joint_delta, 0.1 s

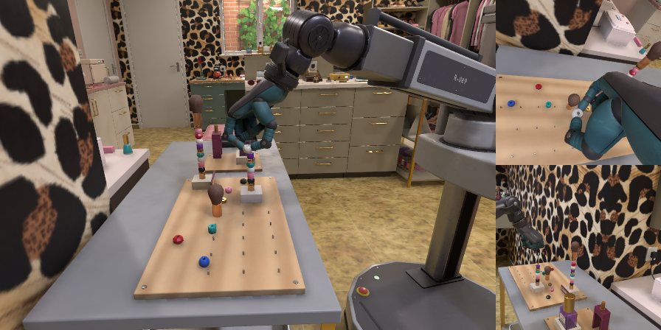R joints -10 104 89 -14 -76 58, 697 100 147, 6 30 -95, 75 -65 -16, 0, tips 18 34 104, 19 60 104, 7 33 71, -8 29 65, -17 31 57. Torso joints 525. Base. Camera 808 599 316, -20 -91 -35, -98 22 -2

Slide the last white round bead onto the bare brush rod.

R513530496466445563500t500504497i501494497m500500499r500500498l501500500
